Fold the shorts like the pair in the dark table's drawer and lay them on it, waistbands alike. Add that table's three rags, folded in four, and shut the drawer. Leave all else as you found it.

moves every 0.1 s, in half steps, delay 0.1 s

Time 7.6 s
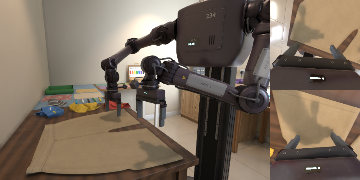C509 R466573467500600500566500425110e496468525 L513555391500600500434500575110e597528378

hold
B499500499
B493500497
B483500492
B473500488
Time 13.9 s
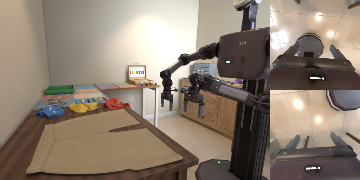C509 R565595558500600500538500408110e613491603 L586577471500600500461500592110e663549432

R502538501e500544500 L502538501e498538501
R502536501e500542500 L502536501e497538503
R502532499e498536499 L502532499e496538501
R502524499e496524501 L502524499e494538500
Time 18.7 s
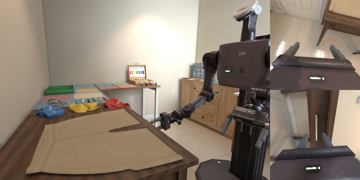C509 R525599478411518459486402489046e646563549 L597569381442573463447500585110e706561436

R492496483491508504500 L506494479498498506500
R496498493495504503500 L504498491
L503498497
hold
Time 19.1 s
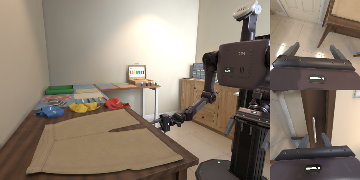C509 R524598476409514462488401494046e645564544 L598569378441571462446500584110e703561443

hold
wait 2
L501498502
R502496501
hold
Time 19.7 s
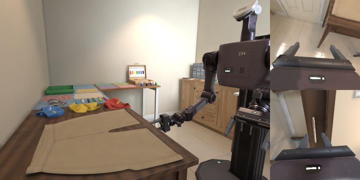C509 R524598476409514462487401494046e646564544 L598569378441571462446500584110e703561442

hold
hold
R494500498
R483502494500500500497
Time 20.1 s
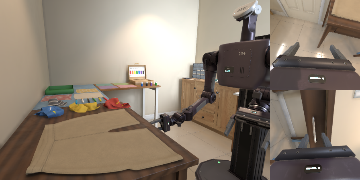C509 R523598475409514462487401494046e645564544 L598569378441571462446500584110e703561442

R474504489
R468506488
R464506487
R463506484
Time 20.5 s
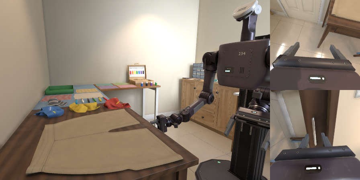C509 R515600472409514462488401494043e639564540 L598569378441571462446500584110e703561442

R463506484
R466504487498502499497
R474502489e467496485
R482502491e473496493
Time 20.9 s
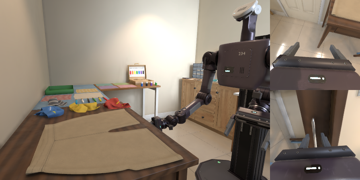C509 R508601469408513462487401495040e631564535 L598569378441571462446500584110e703561443

R490500497e487498495
Re497500497
hold
hold
R502500501500500500480
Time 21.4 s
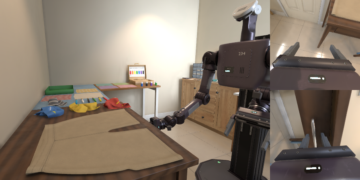C509 R507601469408514462487401495040e629563535 L598569378441571462446500584110e703561443

hold
R500498500
hold
hold
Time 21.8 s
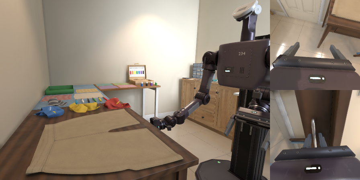C509 R507601469408514462487401495020e629563534 L598569378441571462446500584110e703561443

hold
R502498501500500500480
hold
hold
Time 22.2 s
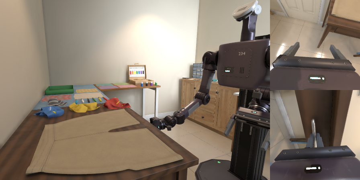C509 R507601469408514462487401495010e629563534 L598569378441571462446500584110e703561443

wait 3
R505496503
R511496505
R522496510
R535496515
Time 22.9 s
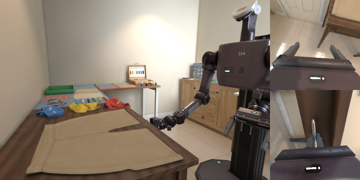C509 R508601469408514462487401495010e630564535 L597569378441571462446500584110e704561443

R547496518
R550496521
R548496521
R548496521
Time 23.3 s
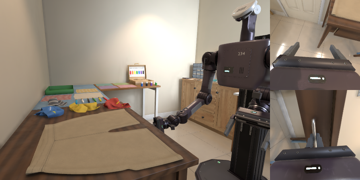C509 R515601472408514462487401495010e637564539 L598569378441571462446500584110e704561443

R548496521
R548496521
R548496521
R548498521
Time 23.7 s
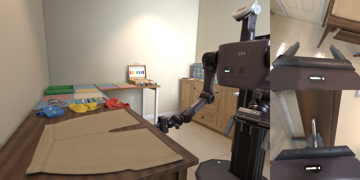C509 R523601475408514462487401495010e644564543 L598569378441571462446500584110e704561443

R548498521
R550498521
R550498521
R548498521
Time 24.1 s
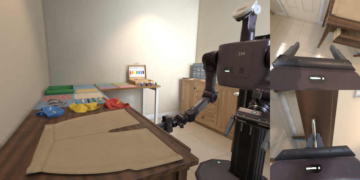C509 R530601479408514462487401495010e651563547 L598569378441571462446500584110e704561443

R548498521
R550498521
R550498521
R550498521
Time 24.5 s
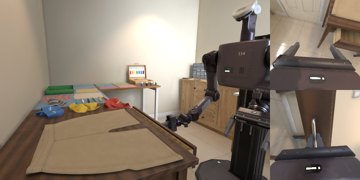C509 R538601482408514462487401495010e658561551 L598569378441571462446500584110e704561443

R548498521
R549498519
R551498519
R550498521
